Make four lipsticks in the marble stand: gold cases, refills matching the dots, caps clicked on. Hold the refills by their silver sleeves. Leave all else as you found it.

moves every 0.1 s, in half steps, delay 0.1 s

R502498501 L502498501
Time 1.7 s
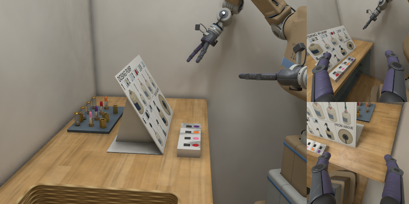C518 R540566611440577476481515597126t500426646i500574647e585475592 L579555484457515589590503543126t500575646i500426647e654567397

R503494502 L502494501
R503486502e491500492 L502486501e499484497
R502474501e484494488 L503474502e502468497
R502464501e482484488 L503462502e502458497
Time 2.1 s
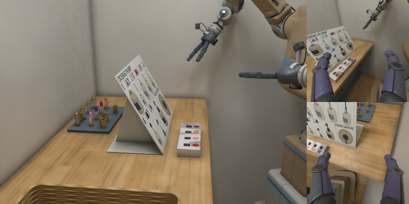C518 R540564611440577476481515597126t500426646i500574647e585475591 L579553484457515589590503543126t500575646i500426647e653566396

R502454501e488474489 L503454502e499452497
R503446502e491468488 L502446501e496448495
R503444502e492466489 L502444501e496446495
R502450501e491466491 L502448501e497450496
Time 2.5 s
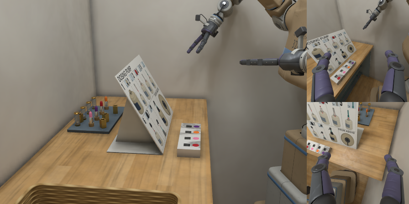C518 R540554611440577476481515597126t500426646i500574647e582469589 L579543484457515589590503543126t500575646i500426647e654556395

R502456501e491468495 L503454502e501454498
R502458501e493468496 L502456501e500456500
R502456501e495464497 L502456501e498456499
R503452502e497460498 L502452501e498454499
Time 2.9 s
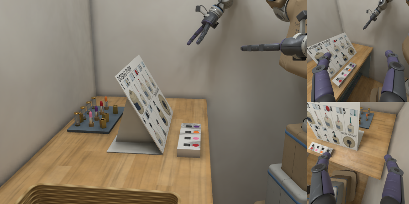C518 R540545611440577476481515597126t500426646i500574647e581462587 L579533484457515589590503543126t500575646i500426647e654545395

R503452504e498460499 L503454502e500454500
R503454504e498460499 L503454502e499454497
R502456501e498460499 L503454502e498454499
R502458501e498460499 L503456502e500456500
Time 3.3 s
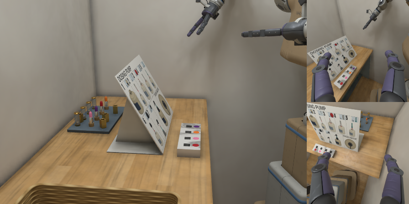C518 R540535611440577476481515597126t500426646i500574647e581453587 L579524484457515589590503543126t500575646i500426647e654535394

R502456501e498458499 L502456501e500456500
R503452502e500456500 L502452501e498452499
R503454502e498458499 L503452502e498452499
R503454502e498458499 L503454502e499452497
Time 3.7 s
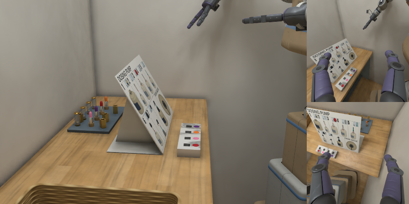C518 R540526611440577476481515597126t500426646i500574647e581443587 L579515484457515589590503543126t500575646i500426647e654525394

R503458502e497462501 L502460501e501456498
R502466501e494466503 L502466501e503460502
R502478501e492478502 L503478502e503472499
L503490502
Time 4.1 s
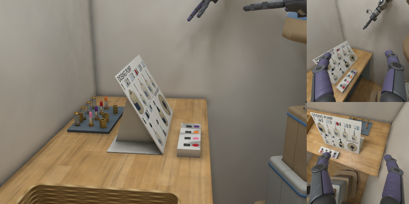C518 R540519611440577476481515597126t500426646i500574647e580435587 L579507484457515589590503543126t500575646i500426647e655516394

hold
hold
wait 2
B500500501
B502498506
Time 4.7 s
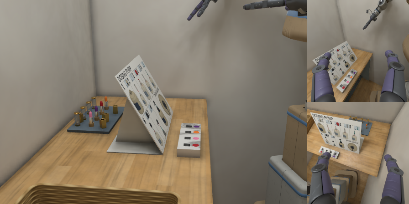C518 R540518611440577476481515597126t500426646i500574647e580434588 L579507484457515589590503543126t500575646i500426647e655514394

B504495514
B507492525
B511490535
B514487544
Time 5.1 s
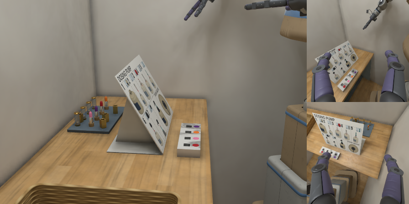C518 R535518608441577474477515596126t500426646i500574647e576434586 L580507483453515587588503547126t500575646i500426647e658514396

B516485552
R503498504 B518482561
B520480566
B522479572
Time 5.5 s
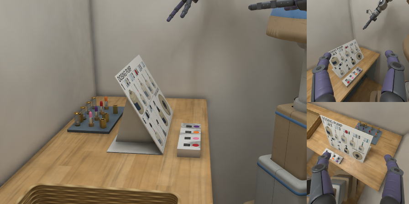C518 R516518595446577465463515592126t500426646i500574647e560434579 L579507477441515579580503560126t500575646i500426647e671514403

B524478576
B526476581
B526476583
B525477581
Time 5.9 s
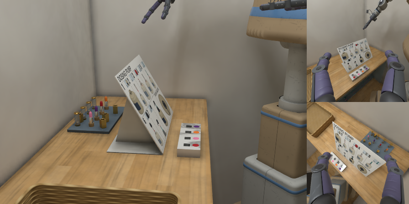C518 R493518570455577454443515581126t500426646i500574647e539434565 L581507470424515564565503576126t500575646i500426647e686514418

B525476582
B525477579
B525478578
B522480572
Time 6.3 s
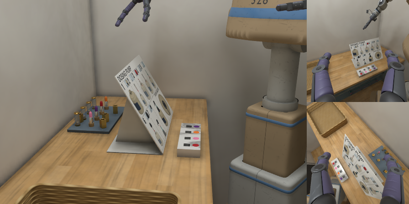C518 R476518539467577445426515565126t500426646i500574647e521434545 L584507463411515544545503589126t500575646i500426647e700514437

B520480567
B518482560
B516484552
B514487544
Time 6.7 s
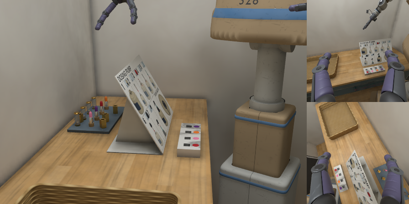C518 R466518511479577439414515549126t500426646i500574647e511434526 L588507457405515526527503596126t500575646i500426647e707514455

B510490534
B507493524
B504496514
hold
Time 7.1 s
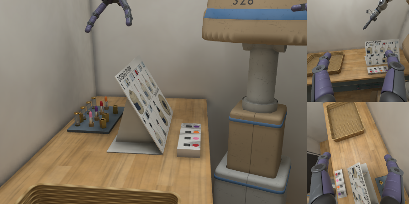C518 R464519495486577438410515540126t500426646i500574647e507434515 L591507455402515515516503599126t500575646i500426647e709514465

hold
hold
hold
hold
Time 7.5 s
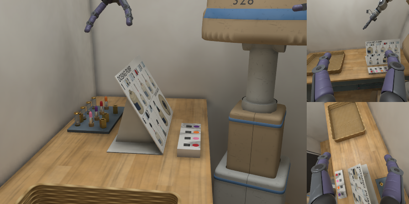C518 R464518494486577437409515539126t500426646i500574647e506434513 L592507455402515515515503599126t500575646i500426647e709514466

hold
R498502508501502498500
R494510515504506497500
R487520523506512497500e493520484
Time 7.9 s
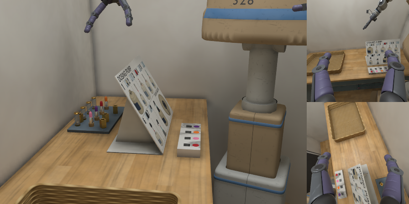C518 R464519494486577438409516540126t500426646i500574647e506434513 L591507455402515515515503599126t500575646i500426647e709514466

R481532533512516495500e489532478
R478540543515522494500e489540475
R474548554517526494500e486548472
R470554566519530495500e480558470
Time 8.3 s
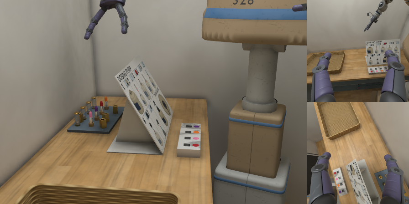C518 R460525500482582446415515551126t500426646i500574647e504439510 L591507455402515515515503599126t500575646i500426647e709514466

R467558580524536495500e482568467
R466558593527540497500e485578466
R465556604530542500500e485590469
R465552611532542504500e488600473
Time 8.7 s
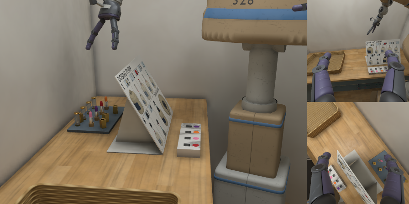C518 R453538517474590466431508572126t500426646i500574647e499453504 L591507455402515515515503599126t500575646i500426647e709514466

R467544621533544507500e491606475
R467532628535544511500e493614484
R468522636537542516500e494626494
R468510636538540521500e503632502
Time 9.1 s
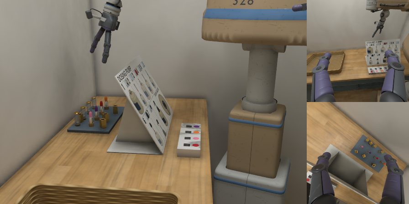C518 R446548542464593497458486590126t500426646i500574647e495474500 L591507455402515515515503599126t500575646i500426647e709514466

R469496629538536526500e511634513
R469482618536530529500e515634527
R468472610537524532500e519636540
R469462597536516534500e524630552
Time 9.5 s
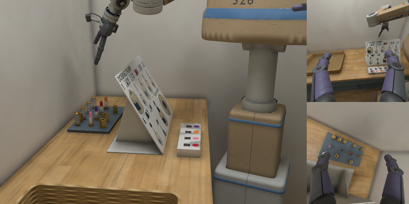C518 R439548570453582532487457589126t500426646i500574647e495501504 L591507455402515515515503599126t500575646i500426647e709514466

R469456579534510533500e528624564
R469456563532502534500e535616577
R470460545526496531500e540606584
R474464529524490527500e542596592
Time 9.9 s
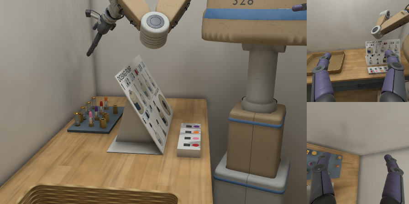C518 R431539587440558554506436576126t500426646i500574647e499527516 L591507455402515515515503599126t500575646i500426647e709514466

R475470516523486524500e545586601
R479480504519482520500e546572602
R485492494515480515500e546558602
R491504488513480510500e545546601
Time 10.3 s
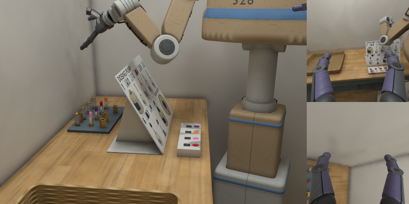C518 R425532591426538556512426566126t500426646i500574647e508545537 L591507455402515515515503599126t500575646i500426647e709514466

R493514484510478506500e545536601
R497522485509478500500e542524597
R503528486506480497500e537514589
R509532489505482496500e535508581
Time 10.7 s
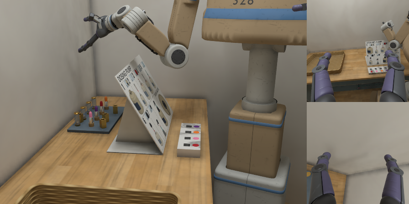C518 R424535587417530547506421561126t500426646i500574647e517552557 L591507455402515515515503599126t500575646i500426647e709514466

R511534492503484495500e532504573
R513532493502488492500e527500563
R514530496502490492500e522494556
R513526498502490492500e519494547
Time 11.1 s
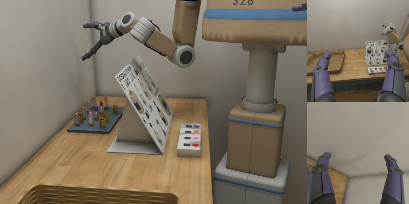C518 R426542584414533538496419559126t500426646i500574647e524553573 L591507455402515515515503599126t500575646i500426647e709514466

R511522501501492494500e514494536
R510514503500496496500e511496525
R505508503499498497500
R502502501
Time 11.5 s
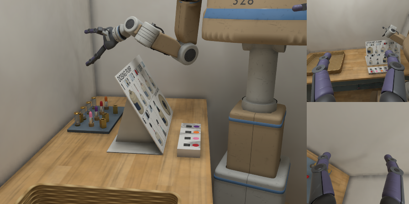C518 R428547584413536534489419558126t500426646i500574647e527552581 L591507455402515515515503599126t500575646i500426647e709514466

hold
hold
hold
hold
hold
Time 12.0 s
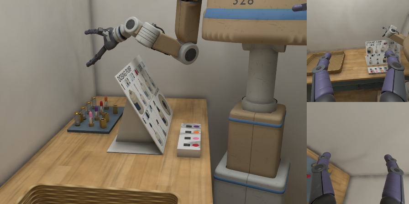C518 R428548583413537534489419558126t500426646i500574647e527552581 L591507455402515515515503599126t500575646i500426647e709514466

R500498504
R502496505
hold
R501498503
hold
R500498500t500504500i500496500
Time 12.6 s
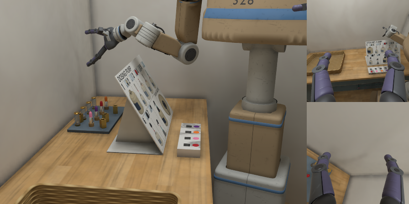C518 R428547584413537534489419558126t500426646i500574647e528552581 L591507455402515515515503599126t500575646i500426647e709514466

R498498492501492503500t500512500i500488500e514498512
R497496480502484505500e528492532
R496496466502474508500t500510500i500489500e530480561
R496496454502468508500t500507500i500490500
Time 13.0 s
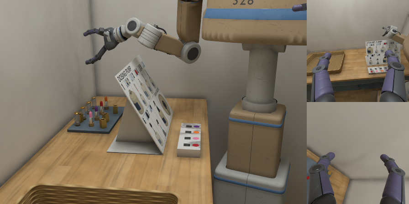C518 R428547580410534528486418556109t500437646i500563647e530551584 L591507455402515515515503599126t500575646i500426647e709514466

R495500444503462506500t500506500i500489500
R496502438503460504500t500505500i500489500
R495506435503460499500t500506500i500489500
R496510434502462497500t500507500i500489500
